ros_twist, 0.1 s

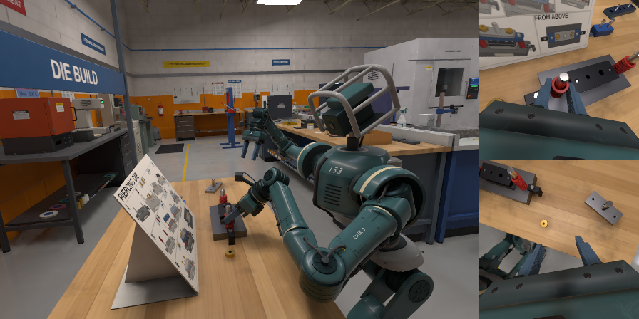R 319 -367 176, 35 20 -91, 52 -86 1, 62. L 462 13 64, 64 -37 -67, -50 -86 0, 29. Base. Camera 548 807 445, -15 -96 -23, -99 17 -4

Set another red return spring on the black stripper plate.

right_twist: {linear: {x: 0.000, y: 0.000, z: 0.000}, angular: {x: 0.00, y: 0.00, z: 0.00}}
right_gripper: {position: 0.062}
left_twist: {linear: {x: -0.001, y: -0.003, z: -0.006}, angular: {x: -0.02, y: -0.02, z: 0.00}}
left_gripper: {position: 0.044}
cmd_vel: {linear: {x: 0.000, y: 0.000}, angular: {z: 0.00}}
